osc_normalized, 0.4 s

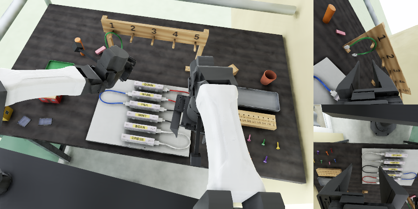R 308 -247 198, 3 -3 -100, 0 100 -3, 75. L 576 82 179, 87 4 -49, 46 -39 80, 35. Camera 99 -177 781, 45 8 -89, 23 -97 3

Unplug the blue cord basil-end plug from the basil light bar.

[0.000, 0.000, 0.000, 0.000, 0.000, 0.000, -1.00, -0.192, -0.094, -0.254, -0.439, 0.681, 0.110, 0.06]
